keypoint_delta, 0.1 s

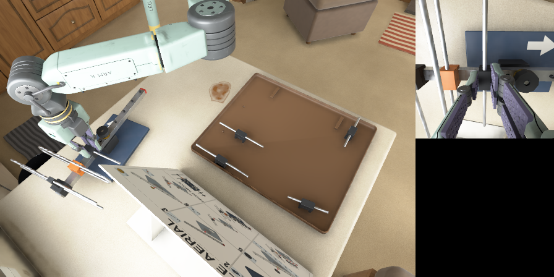R -343 584 351, 0 100 -1, 43 1 90, 17. Base. Camera 671, -4 84 54, 100 4 0

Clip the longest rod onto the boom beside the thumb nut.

R500516499504500511496500493 B500500500
